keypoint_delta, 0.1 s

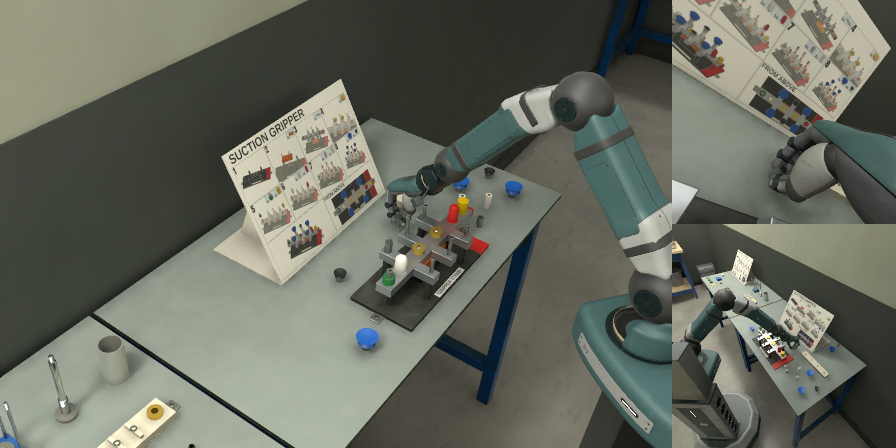R 197 1055 1361, 0 100 0, -63 0 77, 7, tips 15 36 124, 24 57 125, 6 57 125. Base. Camera 1906, 3 62 78, 100 -5 0

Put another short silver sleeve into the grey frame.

R506467492495500507503499497t501510497i499494498m500496498 B500500500
